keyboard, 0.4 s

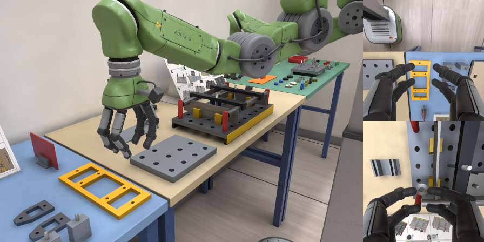R 234 327 1297, 0 100 1, -63 1 -78, 18, tips 18 -19 132, 18 15 131, -18 13 131, -18 -13 130. L -108 274 543, 0 100 0, -64 0 -77, 36, tips 18 26 146, 18 -26 146, -18 -26 146, -18 26 146. Base. Camera 1322, 0 38 93, 100 1 0

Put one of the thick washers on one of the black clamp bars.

R> a19 r18 s75 x3
